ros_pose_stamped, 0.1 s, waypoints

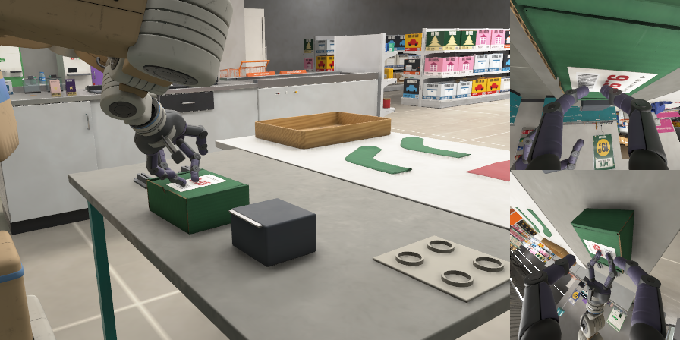R 398 -112 156, 61 47 -64, -79 29 -54, 59, tips 0 -38 146, 0 38 147. L 449 -2 91, 15 -63 -76, 98 21 2, 17, tips 0 17 146, 0 -17 147. Base. Camera 27 -927 358, 53 81 -24, 83 -55 -3
right_pose: {position: {x: 0.3975, y: -0.1115, z: 0.1560}, orientation: {x: -0.594, y: 0.682, z: -0.024, w: 0.426}}
right_gripper: {position: 0.0592}
right_thumb: {thumb_x: 0.0000, thumb_y: -0.0383, thumb_z: 0.1463}
right_index: {index_x: 0.0000, index_y: 0.0375, index_z: 0.1469}
left_pose: {position: {x: 0.4490, y: -0.0019, z: 0.0906}, orientation: {x: 0.591, y: 0.729, z: -0.209, w: 0.275}}
left_gripper: {position: 0.0171}
left_thumb: {thumb_x: 0.0000, thumb_y: 0.0168, thumb_z: 0.1456}
left_index: {index_x: 0.0000, index_y: -0.0169, index_z: 0.1468}
base: {forward: 0.0000, left: 0.0000, turn_left: 0.000}

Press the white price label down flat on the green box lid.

right_pose: {position: {x: 0.4172, y: -0.1488, z: 0.1729}, orientation: {x: -0.546, y: 0.755, z: 0.084, w: 0.354}}
right_gripper: {position: 0.0588}
right_thumb: {thumb_x: 0.0000, thumb_y: -0.0382, thumb_z: 0.1460}
right_index: {index_x: 0.0000, index_y: 0.0376, index_z: 0.1469}
left_pose: {position: {x: 0.4486, y: -0.0143, z: 0.1042}, orientation: {x: 0.588, y: 0.733, z: -0.213, w: 0.268}}
left_gripper: {position: 0.0182}
left_thumb: {thumb_x: 0.0000, thumb_y: 0.0176, thumb_z: 0.1462}
left_index: {index_x: 0.0000, index_y: -0.0166, index_z: 0.1468}
base: {forward: -0.0009, left: -0.0001, turn_left: -0.001}
